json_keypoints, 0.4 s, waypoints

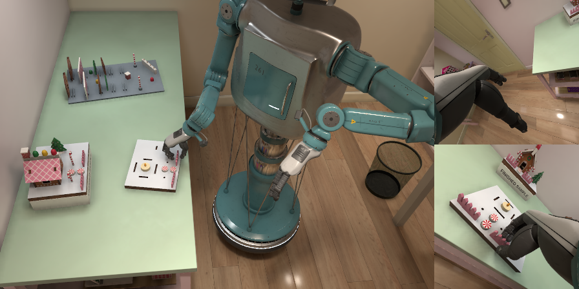R 408 -170 39, -5 2 -100, 72 -69 -5, 21, tips 15 29 124, 21 64 125, 3 65 125. L 412 294 313, 0 0 -100, -100 0 0, 96, tips 15 12 123, 21 -106 124, 4 -106 125. Base. Camera 1052 567 1162, -52 -44 -73, -69 73 6
{"right": {"points": [414.1, -173.0, 158.6, 393.5, -156.0, 39.8, 422.9, -184.4, 37.7], "thumb": [14.8, 28.6, 124.1], "index": [21.1, 64.2, 125.2], "middle": [2.8, 64.8, 125.1]}, "left": {"points": [411.6, 293.9, 433.3, 353.7, 293.8, 313.2, 469.7, 293.7, 313.4], "thumb": [15.1, 12.0, 123.1], "index": [21.2, -105.7, 124.2], "middle": [4.1, -106.2, 125.3]}, "base": [0.0, 0.0, 0.000]}

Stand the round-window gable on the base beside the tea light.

{"right": {"points": [414.2, -173.9, 161.2, 393.5, -156.0, 42.6, 423.2, -184.5, 40.3], "thumb": [15.0, 28.6, 124.0], "index": [21.1, 64.4, 125.1], "middle": [3.6, 65.2, 125.0]}, "left": {"points": [411.7, 293.8, 432.8, 353.8, 293.8, 312.7, 469.8, 293.6, 312.9]}}
